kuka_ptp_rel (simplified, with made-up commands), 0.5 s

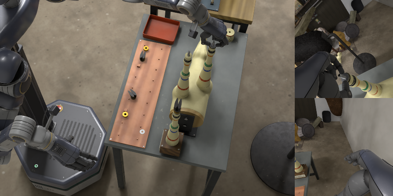R joints 99 42 -48 132 67 -100 41, 351 -337 442, 25 43 -87, 87 -50 0, 96, tips 15 -12 123, 21 106 124, 4 106 125, -13 107 122, -28 104 102. L joints 19 80 -49 55 38 -83 28, 705 186 458, 0 0 -100, -99 -10 0, 9, tips 18 -30 107, 18 -63 108, 6 -45 65, -10 -42 58, -21 -41 53. Torso joints 679. Base. Camera 685 -826 1847, -11 46 -88, 97 25 1

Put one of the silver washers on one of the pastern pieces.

L: PTP_REL {A1 0.09, A2 -0.12, A3 0.02, A4 0.01, A5 -0.03, A6 0.10, A7 -0.09}
L: GRIP(8.7)
L: SET_thumb({thumb_x 0.8, thumb_y 4.5, thumb_z 1.3})
L: SET_index({index_x -0.8, index_y -5.6, index_z 1.5})
